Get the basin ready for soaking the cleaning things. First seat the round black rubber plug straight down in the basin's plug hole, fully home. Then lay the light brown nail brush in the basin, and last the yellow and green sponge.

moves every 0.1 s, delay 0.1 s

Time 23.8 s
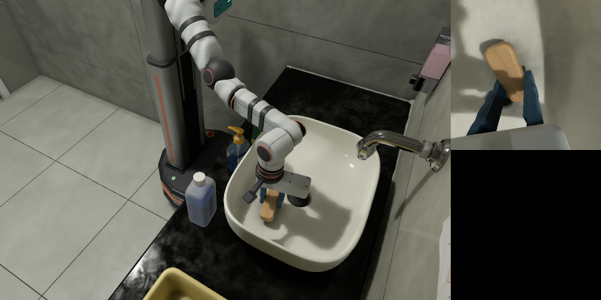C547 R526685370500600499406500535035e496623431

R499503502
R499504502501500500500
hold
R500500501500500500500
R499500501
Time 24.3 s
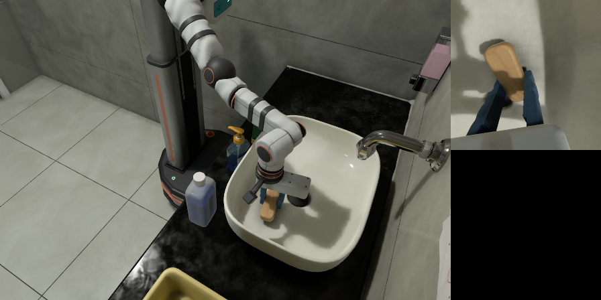C547 R526686370500600499406500534035e496622431

hold
hold
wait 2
R499500501501500500517
hold
R498500502
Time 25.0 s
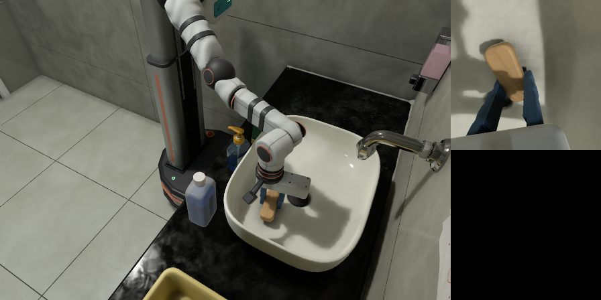C547 R526686370500600499406500534035e496622431

hold
hold
hold
hold
R499498502
R497497502
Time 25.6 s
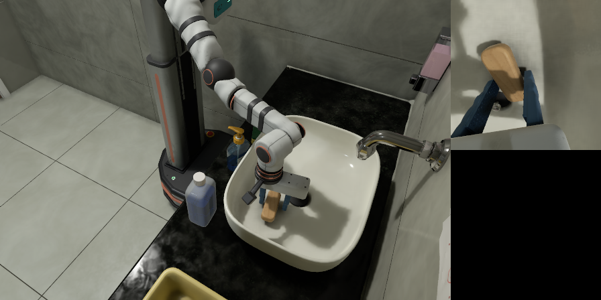C547 R526686370500600500406500534052e496623431

hold
hold
hold
hold
R499495502e500496500
R499488502e500489500
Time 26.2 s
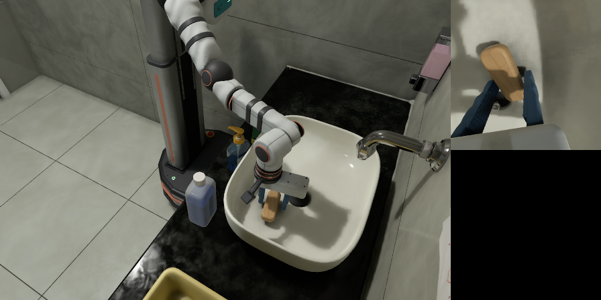C547 R525686370500600500406500534052e494624431

R499482502e501482500
R500477502e500478499
R500472502e499478499
R499472501e499479499
R499478501e500479499
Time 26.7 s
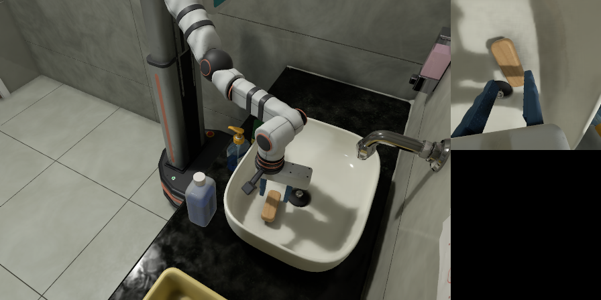C547 R525675370500600500406500534052e494615431

R499480501e501479499
R499480502e500479500
R500479502e500478500
R500478502e501478500
R499478502e501478499
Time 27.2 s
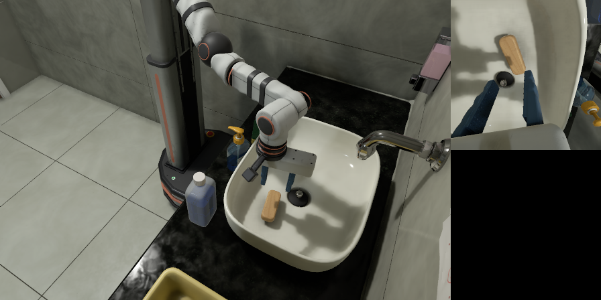C547 R525663370500600500406500534052e494603431

R499480501e501477499
R499485501e503478500
R500492502e502487500
hold
hold
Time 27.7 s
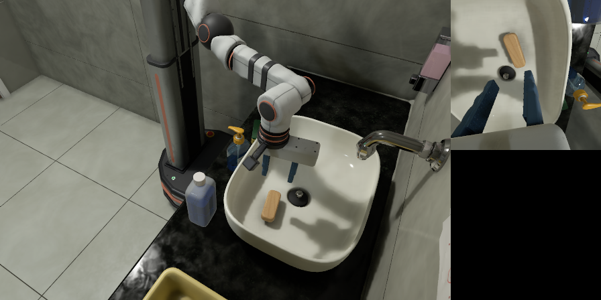C547 R525654370500600500406500534052e495593431

hold
hold
R499500514501499500500
R499502529502498499500
R498503542502497497500
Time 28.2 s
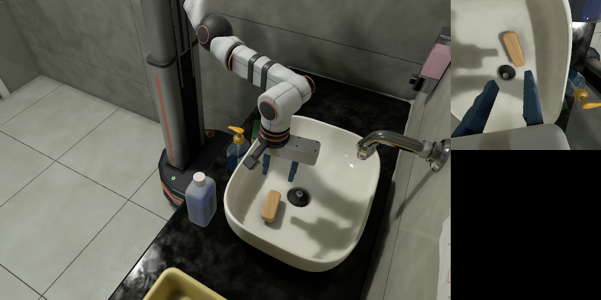C547 R525655372500600500406500534052e493596432

R497504551503496497505
R496504555504496497500
R496504556504496497514
R495504555503496497500
R494504555503496497522
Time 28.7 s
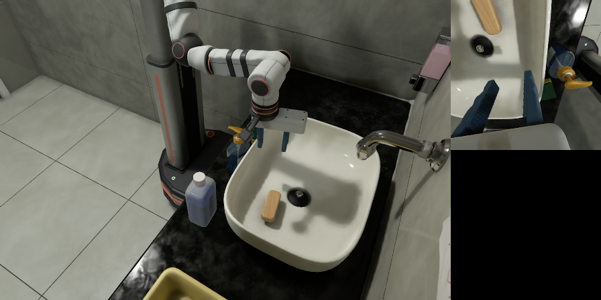C547 R524657399506600504404505527052e474613444

R493503556504496497500
R492503556505496496532
R491505554505496496500
R490507554505497497503
R491514551505498498500
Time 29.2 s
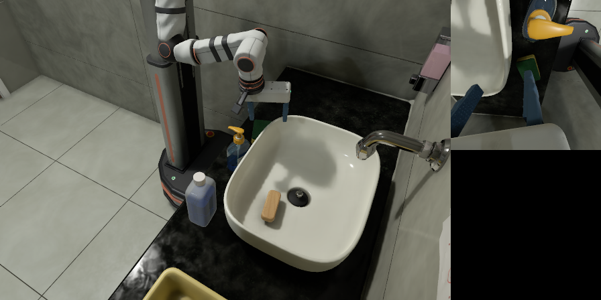C547 R521659428513599510402511519084e461621463

R493522547505499499500
R499533535504500501500
R505540522502501502500
R507535510500502503500
R507524503
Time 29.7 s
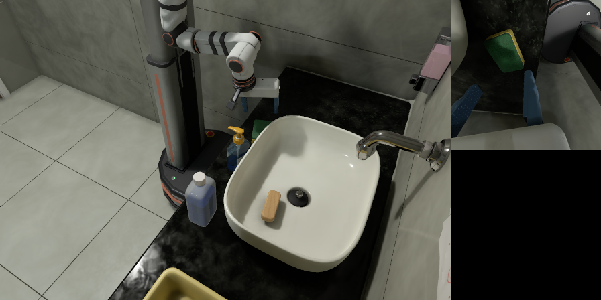C547 R519673450514598516402511519086e462622487

R504512501499501501500
hold
hold
hold
hold
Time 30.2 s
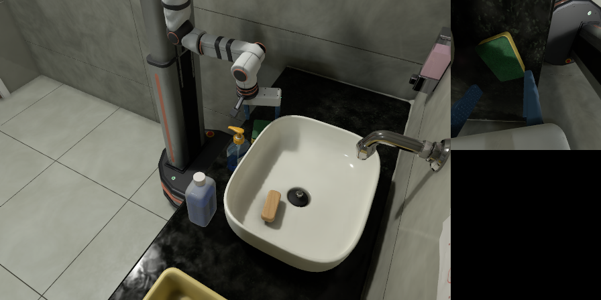C547 R521680451512598515402508520086e465622488

hold
R501501500
R502501499
hold
hold
hold
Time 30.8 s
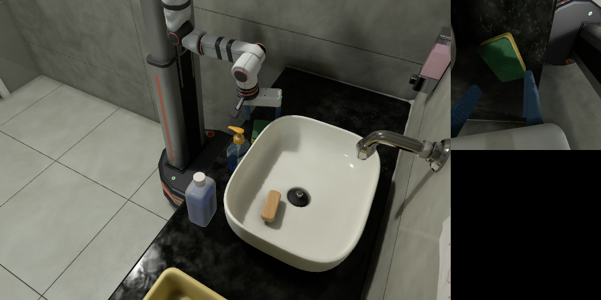C547 R521680450512598515402509520086e465622488

R501510503499499498500
R502519504498498497500
R502523505498499497500
R503523505498499497500
R503520504
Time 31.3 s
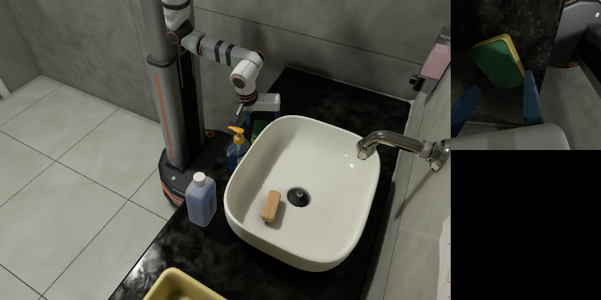C547 R522689452515598513403513518086e465622489

R504515503
R506511502
R508507501
hold
hold
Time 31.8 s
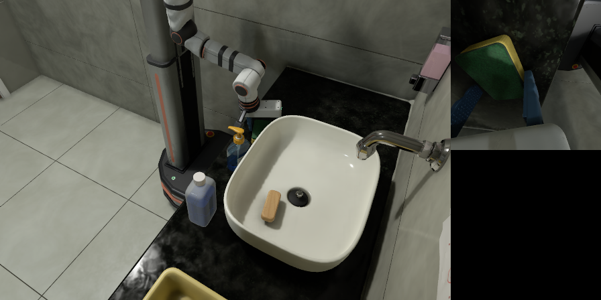C547 R525696452516598513403514518086e468622488

hold
R500500500500500500460
R501500500500500500460
R501500501499500500460
R501500501499500500466
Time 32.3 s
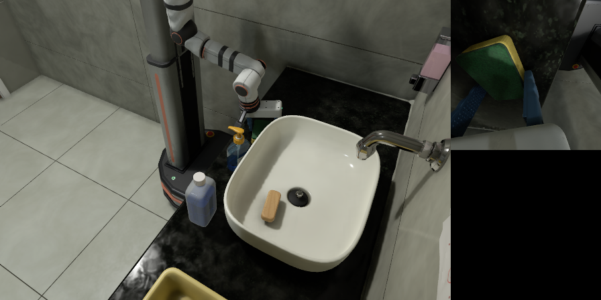C547 R525695452516598513403514518066e468622488

R500500501
hold
hold
hold
R499492500
R497482500501501500500
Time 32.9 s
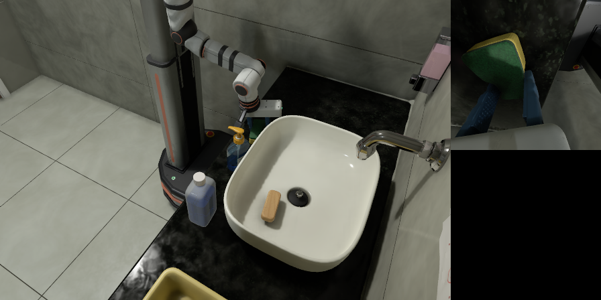C547 R525695452517598512403514518046e468622489

R494472501504503497500
R491465503506503494500
R492458506507502493500
R496453507507503493500
R502452500503503496500
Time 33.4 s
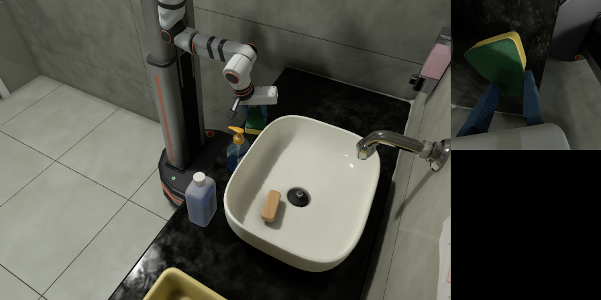C547 R521679453525595518405521523046e458621489

R509455490500503499500
R518464479498504502500
R525473469497504503500
R529484463498503502500
R529494461498502502500
